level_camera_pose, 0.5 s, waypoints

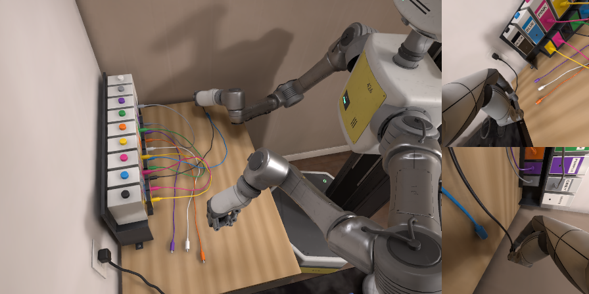R -51 903 976, -20 54 82, -97 0 -23, 0, tips 17 39 135, 18 63 137, 7 47 76, -11 44 67. L 40 770 320, 6 97 -25, 97 0 24, 12, tips 15 -31 134, 16 -70 136, 6 -47 80, -11 -43 71. Base. Camera 966, 4 79 61, 100 -4 0
R487726494480554582403500477000t500500500i500500500m500500500r500500500 L510693330506597475597500524012t500500500i500500500m500500500r500500500 B500500500

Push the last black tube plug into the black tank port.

R487704474460555573412499452000t502517495i502483494m500500494r500501494 L510693330506597475597500524011
